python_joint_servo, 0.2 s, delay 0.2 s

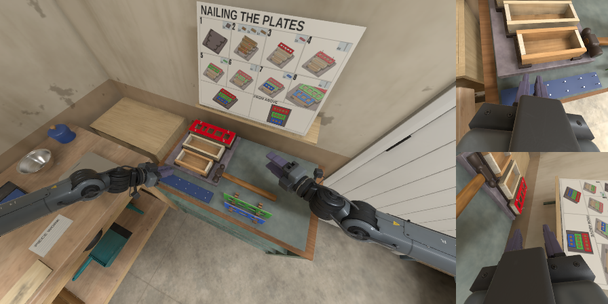R joints 88 63 -120 126 17 -19 -16, 520 -106 231, 70 67 -26, 18 18 97, 45. L joints 61 81 -91 115 -20 -7 75, 491 315 86, 57 -42 -71, -59 -81 1, 14. Torso joints 389. Base. Head 8 58. Camera 228 9 728, 53 7 -85, 14 -99 0
right.servo_j([1.530, 1.096, -2.103, 2.196, 0.296, -0.329, -0.281])
right.gripper.move(0.045)
left.servo_j([1.072, 1.415, -1.586, 2.006, -0.343, -0.118, 1.306])
left.gripper.move(0.014)
torso.move(0.389)
base.move(0.000, 0.000, 0.000)
head.move(0.139, 1.011)

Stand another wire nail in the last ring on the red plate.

left.servo_j([1.038, 1.414, -1.603, 1.995, -0.295, -0.119, 1.279])
